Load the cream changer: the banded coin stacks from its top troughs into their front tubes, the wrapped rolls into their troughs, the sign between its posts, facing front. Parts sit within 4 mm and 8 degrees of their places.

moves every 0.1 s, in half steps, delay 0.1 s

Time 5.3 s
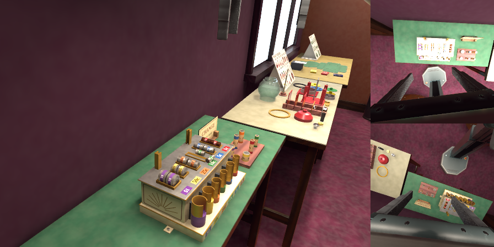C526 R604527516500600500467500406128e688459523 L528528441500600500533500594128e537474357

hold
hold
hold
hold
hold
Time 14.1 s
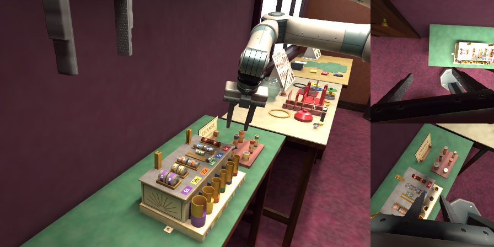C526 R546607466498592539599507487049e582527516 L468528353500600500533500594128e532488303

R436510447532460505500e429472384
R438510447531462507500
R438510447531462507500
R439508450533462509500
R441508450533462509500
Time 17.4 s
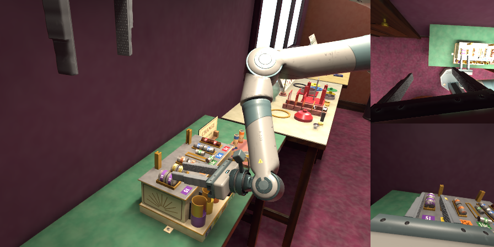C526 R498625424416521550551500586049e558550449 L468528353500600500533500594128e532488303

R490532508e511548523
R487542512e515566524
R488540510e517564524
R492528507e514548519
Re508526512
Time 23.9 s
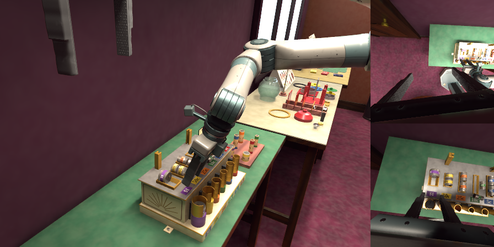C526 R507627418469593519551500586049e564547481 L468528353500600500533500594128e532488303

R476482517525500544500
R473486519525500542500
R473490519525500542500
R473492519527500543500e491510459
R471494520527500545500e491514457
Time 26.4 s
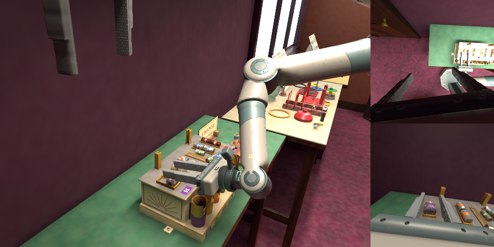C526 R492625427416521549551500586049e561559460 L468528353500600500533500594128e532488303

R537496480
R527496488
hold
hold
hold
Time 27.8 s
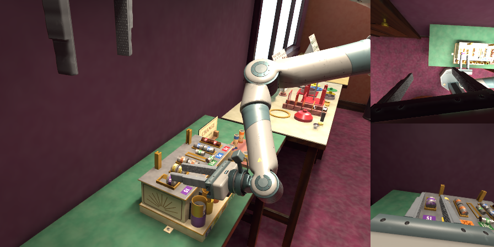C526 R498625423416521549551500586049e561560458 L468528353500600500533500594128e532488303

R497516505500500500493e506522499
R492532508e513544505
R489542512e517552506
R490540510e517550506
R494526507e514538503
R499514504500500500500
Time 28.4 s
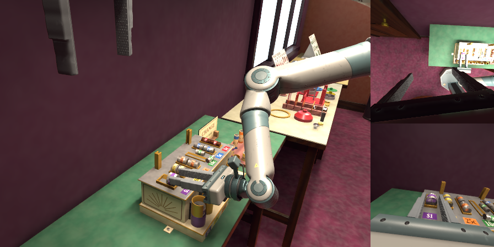C526 R496630424416521550551500586042e563567459 L468528353500600500533500594128e532488303

hold
R503500503500500500487
hold
hold
hold
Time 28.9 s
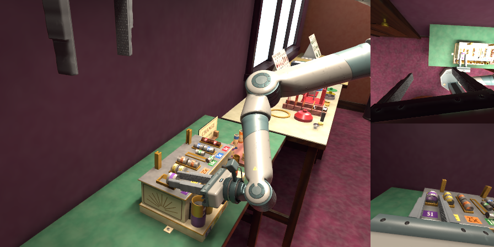C526 R495633425416521550551500586038e565569459 L468528353500600500533500594128e532488303

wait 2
R504466501497500495500
R504438499494500490500
R509430496486500479500
R516444491480500469500
R523462489478500462500
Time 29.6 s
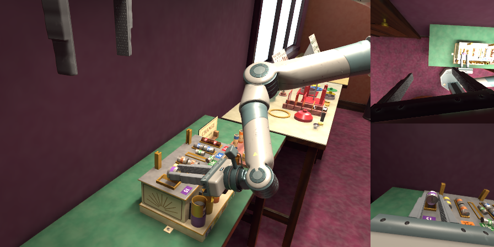C526 R496626424418530549551500586038e563563463 L468528353500600500533500594128e532488303

R526472485475500458500
R525478487475500458500
R526480485473500457500
R525484487473500457500
R527486488473500457500
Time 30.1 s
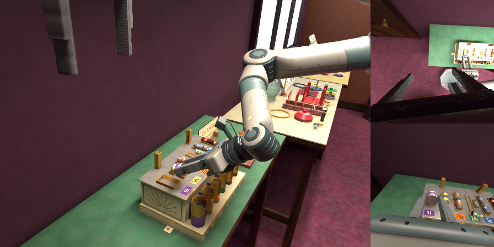C526 R500621422432561541551500586038e563554473 L468528353500600500533500594128e532488303

R527492488475500458500
R528494486475500458500
R526500485475500458500
R528504486473500457500
R528510486473500455500
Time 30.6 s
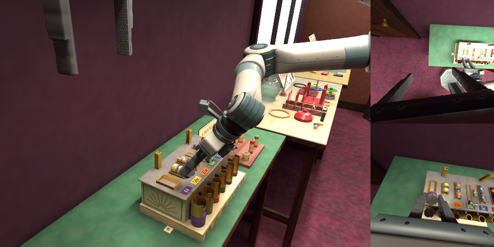C526 R505620419455585527551499586038e564551479 L468528353500600500533500594128e532488303

R530516486473500455500
R528522484473500457500
R530526484473500457500
R528530486473500457500
R525534487473500457500
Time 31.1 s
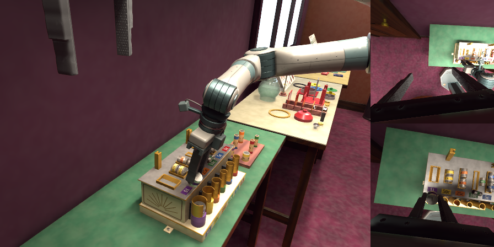C526 R510625416485598510551500586038e565554482 L468528353500600500533500594128e532488303

R523544489473500457500
R520550492474500459500
R513550495479500467500
R509542498485500476500
R506526499491500486500
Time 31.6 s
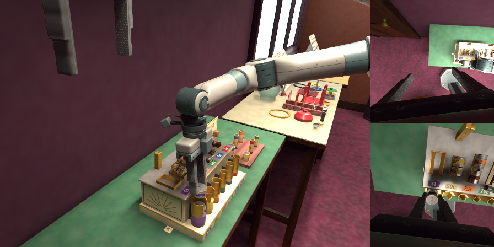C526 R514635414513599492551500586038e566562479 L468528353500600500533500594128e532488303

hold
hold
R504498501
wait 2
R504506501e494498490
R504514501
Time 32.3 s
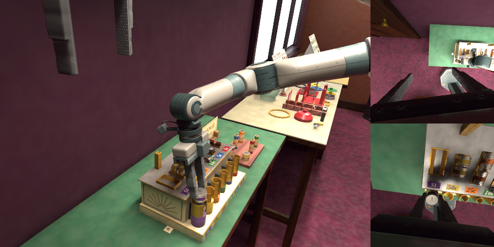C526 R514638414518598490551500586038e567565477 L468528353500600500533500594128e532488303

R504520501
R504522501500500500511
R504516501
hold
hold
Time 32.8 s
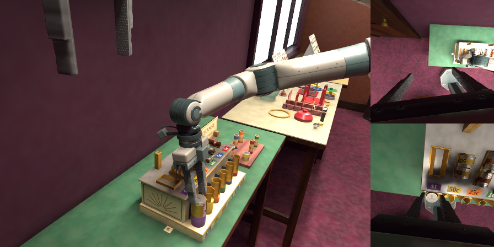C526 R514641413518598490551500586049e567566476 L468528353500600500533500594128e532488303

hold
hold
R503482503504500509500
R503466505512500521500
R502454511518500531500
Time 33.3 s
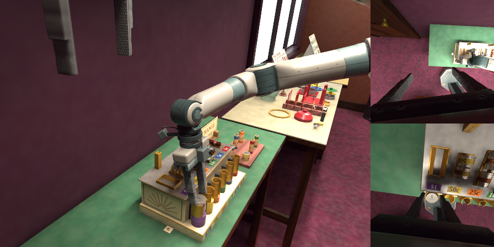C526 R514641414516598491551500586049e567566476 L468528353500600500533500594128e532488303

R500456516522500538500
R497460522524500540500
R494464525525500542500
R494466527525500542500
R494468527525500542500
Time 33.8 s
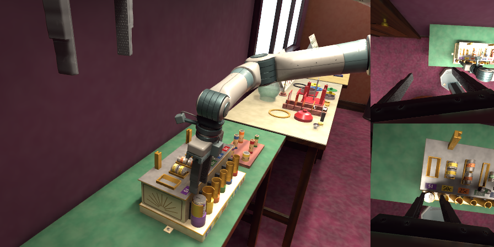C526 R513633417489599507551500586049e567559483 L468528353500600500533500594128e532488303

R494470529525500542500
R494472529525500542493
R494476529525500542500
R494480529525500542500
R491482531525500544500
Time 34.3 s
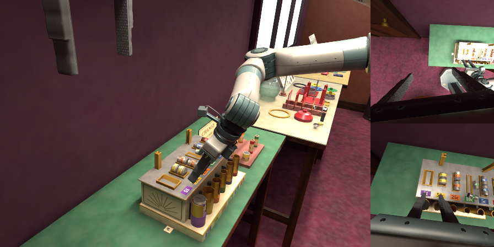C526 R511628423460589524551500586042e567555486 L468528353500600500533500594128e532488303

R489484530525500544500
R489488532527500545500
R489492532527500543500
R489496532525500542500
R487498532525500542500
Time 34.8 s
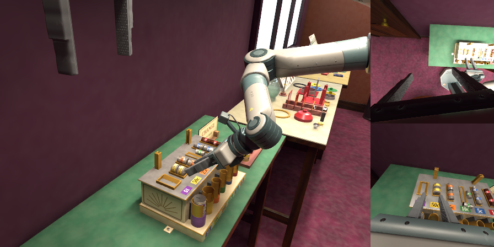C526 R509626429436567538551500586042e566556484 L468528353500600500533500594128e532488303

R487498532525500542500
R487500532525500542500
R488502528525500542500
R489504524525500542500e498532463
R492504519521500535500
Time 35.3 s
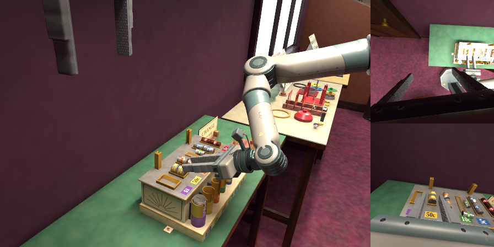C526 R505626435420538548551500586042e566561479 L468528353500600500533500594128e532488303

R495504511517500526500
R498502508509500516500
hold
hold
hold
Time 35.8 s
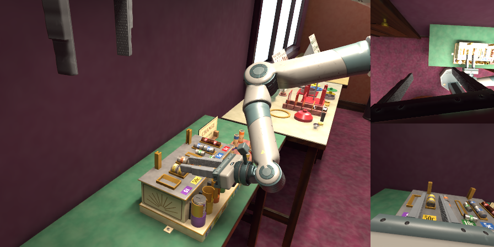C526 R504627437416521550551500586042e566566474 L468528353500600500533500594128e532488303

hold
R497514503500500500492
R492528507
R490536508
R490534508
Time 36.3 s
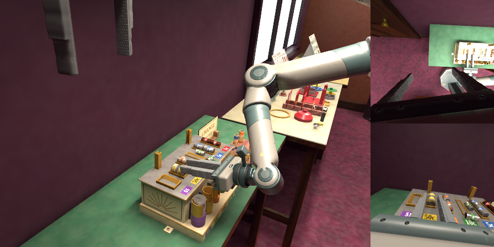C526 R503630438416521550551500586034e566567473 L468528353500600500533500594128e532488303

R494522507
hold
hold
R504500501500500500487
R504498501
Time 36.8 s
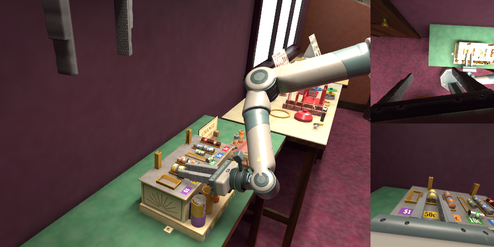C526 R502634438416521550551500586034e567570473 L468528353500600500533500594128e532488303

hold
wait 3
R504466499497500495500
R507438497494500489500
R513430495486500479500
R520446492481500467500
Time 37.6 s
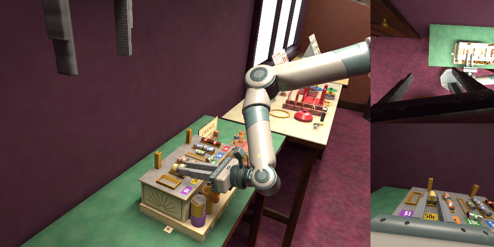C526 R502630438417524550551500586030e567567475 L468528353500600500533500594128e532488303

R525464489476500462500e498440547
R525474487475500458500
R525480487475500458500
R526482485473500457500
R526486485473500457500
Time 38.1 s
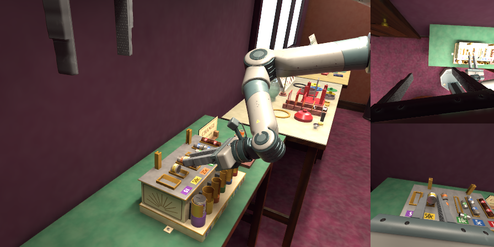C526 R506623436427552544551499586030e566555484 L468528353500600500533500594128e532488303

R526488485473498455500
R528492486473498455500
R528496486473500455500
R528502486473500457500
R528506486473500457500
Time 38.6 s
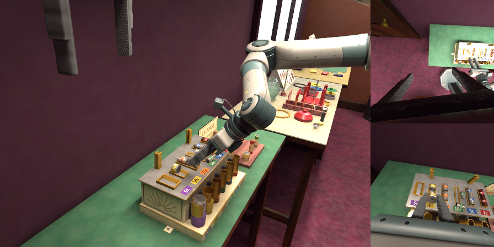C526 R511621433447579532551499586030e568549492 L468528353500600500533500594128e532488303

R530512486473500457500
R530516484473500457500
R530522484473500455500
R530526484473500455500
R530532484473500455500
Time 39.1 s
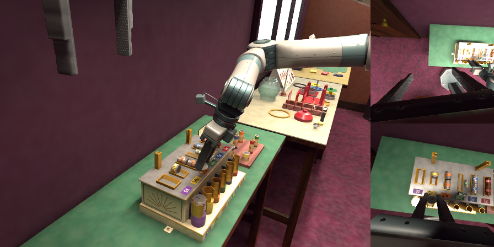C526 R516624430475596515551499586030e570550496 L468528353500600500533500594128e532488303

R528536486473500457500
R525546487473500457500
R521552490474500459500
R514550493479500467500
R509542498485500476500
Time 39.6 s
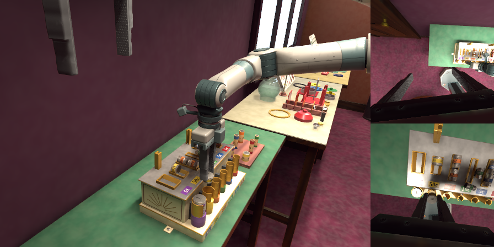C526 R521633427506600497551500586030e571557494 L468528353500600500533500594128e532488303

R506528499491500486500
hold
hold
hold
hold
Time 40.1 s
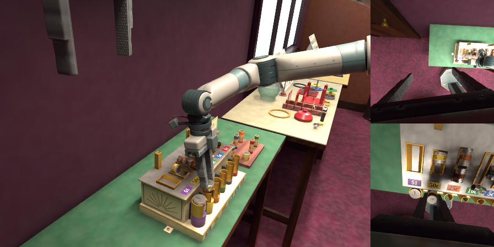C526 R522639426518598490551500586030e572562492 L468528353500600500533500594128e532488303

hold
R502504500
R502510500
R504518501
R503518503500500500512
R503514503
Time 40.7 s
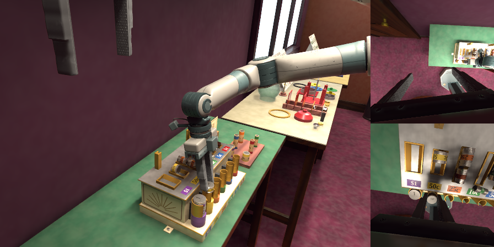C526 R522641426518598490551500586030e572563491 L468528353500600500533500594128e532488303

hold
hold
hold
hold
R504482501504500509500
R502464500510500521500
